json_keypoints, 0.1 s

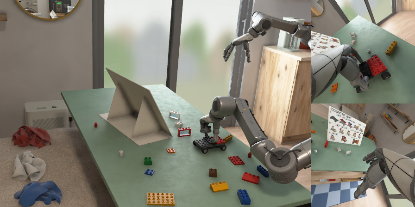R 496 -444 334, 0 0 -100, 100 0 0, 104, tips 9 -10 133, 25 112 135, 6 113 135, -11 113 131. L 615 -22 49, -5 -3 -100, -51 86 0, 33, tips 14 -16 126, 17 -84 127, 7 -48 68, -11 -47 60. Base. Camera 704 1485 749, 11 -93 -34, -99 -13 6
{"right": {"points": [496.0, -444.1, 454.3, 433.8, -444.0, 334.4, 557.5, -444.1, 334.1], "thumb": [8.8, -10.0, 133.1], "index": [24.9, 112.2, 134.9], "middle": [6.5, 112.7, 135.3], "ring": [-11.4, 113.1, 131.3]}, "left": {"points": [621.4, -18.5, 168.8, 601.2, 0.9, 49.1, 628.7, -45.0, 49.0], "thumb": [13.7, -16.4, 126.2], "index": [16.9, -83.9, 127.2], "middle": [7.0, -48.2, 67.9], "ring": [-11.0, -46.6, 60.2]}, "base": [0.0, 0.0, 0.000]}

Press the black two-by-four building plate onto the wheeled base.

{"right": {"points": [495.8, -444.0, 454.5, 433.7, -443.9, 334.7, 557.4, -444.0, 334.3]}, "left": {"points": [618.6, -20.1, 169.0, 602.4, -7.3, 49.2, 622.1, -40.2, 49.2], "thumb": [15.7, -35.4, 122.2], "index": [18.9, -65.9, 122.2], "middle": [6.9, -48.2, 67.9]}, "base": [0.0, 0.1, 0.000]}
